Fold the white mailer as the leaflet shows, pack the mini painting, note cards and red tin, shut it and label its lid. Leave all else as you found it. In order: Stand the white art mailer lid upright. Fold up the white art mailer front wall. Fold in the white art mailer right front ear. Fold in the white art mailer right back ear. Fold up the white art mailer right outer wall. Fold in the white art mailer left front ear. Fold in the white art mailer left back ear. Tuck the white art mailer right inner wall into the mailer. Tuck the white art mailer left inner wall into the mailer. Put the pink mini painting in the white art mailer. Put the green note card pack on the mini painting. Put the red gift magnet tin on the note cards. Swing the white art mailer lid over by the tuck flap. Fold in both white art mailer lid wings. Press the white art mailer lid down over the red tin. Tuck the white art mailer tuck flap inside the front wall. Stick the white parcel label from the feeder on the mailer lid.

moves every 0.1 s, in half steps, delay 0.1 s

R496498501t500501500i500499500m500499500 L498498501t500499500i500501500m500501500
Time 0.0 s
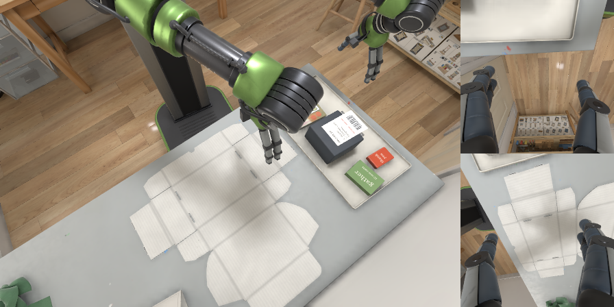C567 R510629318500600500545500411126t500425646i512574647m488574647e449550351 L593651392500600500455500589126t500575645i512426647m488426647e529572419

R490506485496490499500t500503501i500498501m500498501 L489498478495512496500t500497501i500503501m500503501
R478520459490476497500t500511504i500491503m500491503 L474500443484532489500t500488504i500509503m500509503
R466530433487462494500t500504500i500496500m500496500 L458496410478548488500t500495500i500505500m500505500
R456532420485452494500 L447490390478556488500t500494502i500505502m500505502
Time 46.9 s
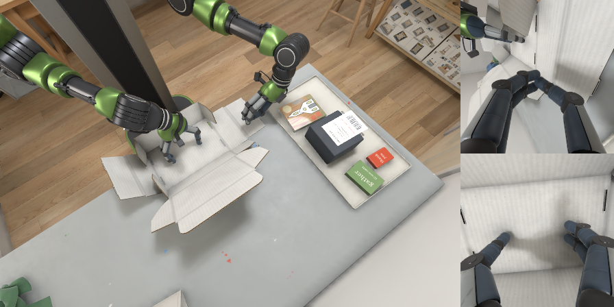C567 R452674328510597478417496444086t500447645i512550647m488551647e355607368 L507663348433556451549583527000t500504644i512496646m488495646e463604419

L583496394
L554506394
Rt500497501 L518518403
L473534416
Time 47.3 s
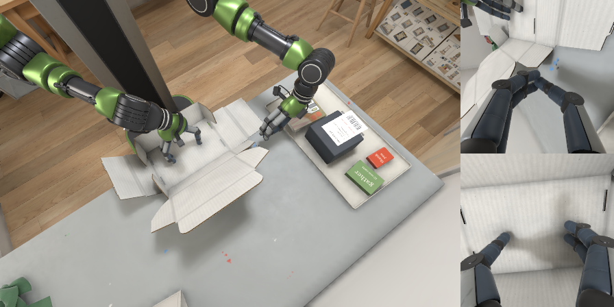C567 R452674328510597478417496444087t500447645i512550647m488551647e355607368 L519663332433555450549583526000t500504644i512496646m488495646e480595406

L440542432
Rt500497500 L429530481
Rt500498500m500501500 L427512532
Rt500504500i500497500m500497500 L424496564
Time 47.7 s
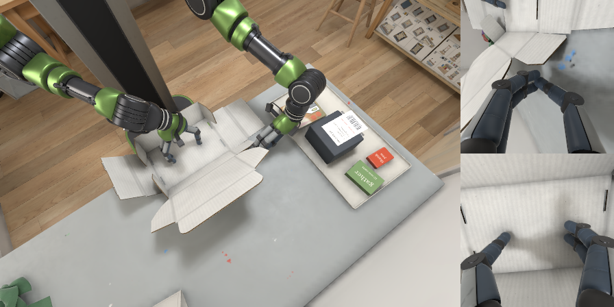C567 R452674328511597479417497444086t500447646i512550647m488551647e355607368 L512668323433556451549583527000t500504644i512496646m488495646e481593400

Rt500509500i500493500m500494500 L414488572
Rt500510500m500492500 L401488560499500496500
Rt500508500i500496500m500493501 L389492542496500491500
Rt500505501i500501500m500494501 L385500519494500484500
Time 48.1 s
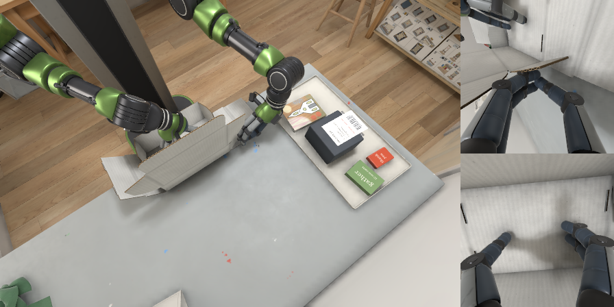C567 R453674328511597479417497444082t500449645i512545647m488552646e355607368 L499667333435557450551582527000t500504644i512496646m488495646e467602412

Rt500503501i500503500m500495501 L383510495493498479500
Rt500500501i500504500m500496501 L393520467493498473500
Rt500495500m500497500 L405526447491498471500
Rt500494500 L436522454492498475500
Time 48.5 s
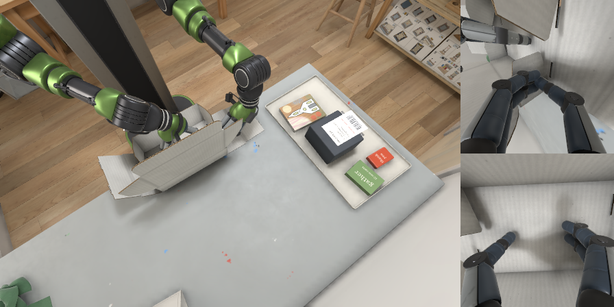C567 R452674327511597479417497444076t500456646i512547647m488551646e355607368 L482669332442562448559576525000t500504644i512496646m488496645e452606422

Ri500502500m500499500
hold
Rt500495500
hold
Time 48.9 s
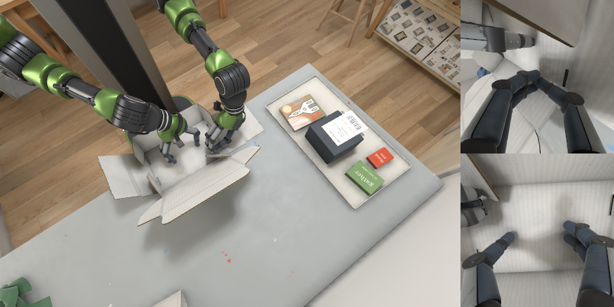C567 R452674327512597479417497444078t500455645i512549647m488550646e355607368 L476671327448566446566572523000t500504644i512496646m488496646e449606425

Ri500501500
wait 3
L500500500
L502500501
hold
hold
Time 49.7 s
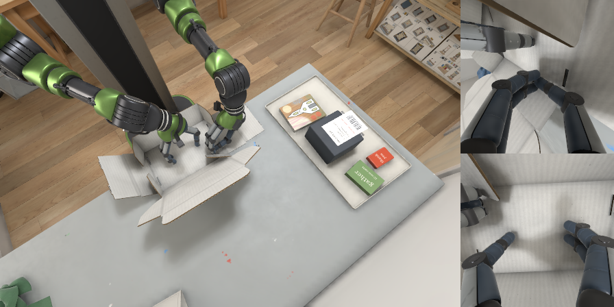C567 R452674327512597478417497444078t500455645i512550647m488551646e355607368 L477671327448566445566572523000t500504644i512496646m488495646e448606425

hold
L519490522504502509500
L538482543505502518500
L557480563506502522500
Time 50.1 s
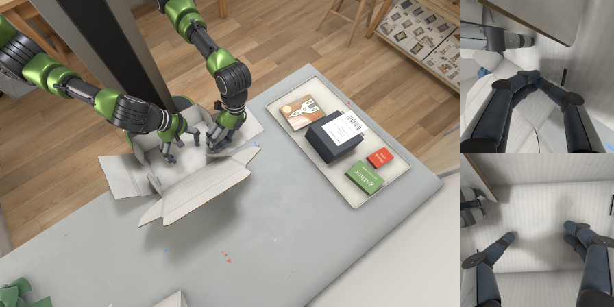C567 R452674327512597478417497444078t500455645i512550647m488551646e355607368 L478670328446565446564573524000t500504644i512496646m488495646e449606425

L565486574504502522500
L570494579504502518500
L568500579504498516500
L552502562512478524500t500501500i500499500m500499500
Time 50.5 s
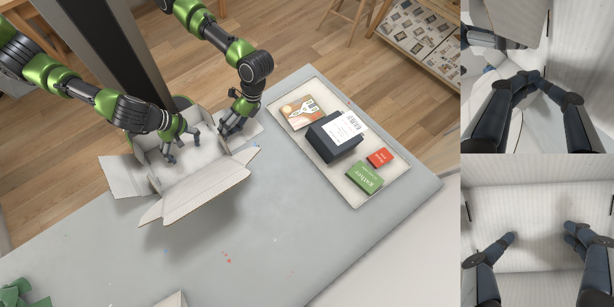C567 R452674327511597478417497444078t500455645i512550647m488551646e355607368 L487668340439560448556579525000t500504644i512496646m488495646e451606424

L529500539522454533500t500505501i500496501m500497501
L511502522530434541500t500509501i500492501m500494501
L501500513534426544500t500507501i500494501m500495501
L495502509535422547500t500506500i500494500m500494500
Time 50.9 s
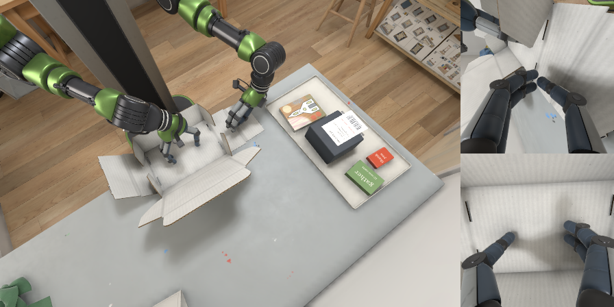C567 R452674327511597478417497444078t500455645i512550647m488551646e355607368 L492668346442555440534583544001t500510645i512492647m488492647e453606424

L496500507537422547500
L496500507536420549500t500503501i500496500m500496500
L496498507536422549500t500504500i500496500m500496500
L496498507536422549500
